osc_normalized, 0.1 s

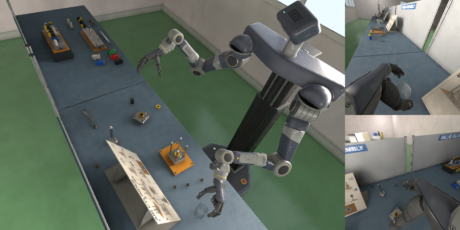R 480 -441 334, 40 47 -79, 76 -64 0, 96, tips 15 -12 123, 21 106 124, 4 106 125, -13 107 122, -28 104 102. L 593 241 118, 69 -5 -72, -7 -100 1, 72, tips 15 -3 124, 23 -90 125, 6 -90 125, -10 -40 66, -22 -39 60. Base. Camera 999 371 1122, -44 -48 -76, -82 57 11

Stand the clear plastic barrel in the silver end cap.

[0.000, 0.000, 0.000, 0.000, 0.000, 0.000, -1.00, 0.000, 0.000, 0.000, 0.000, 0.000, 0.000, 0.000, 0.000, 0.000, 0.000, 0.000, 0.000, 0.000, 0.000, 0.000, 0.001, 0.000, -0.030, 0.006, -0.003, 0.007, -0.50, 0.000, 0.000, 0.000, 0.000, 0.000, 0.000, 0.000, 0.000, 0.000, 0.000, 0.000, 0.000, 0.000, 0.000, 0.000, 0.000, 0.000, 0.000]
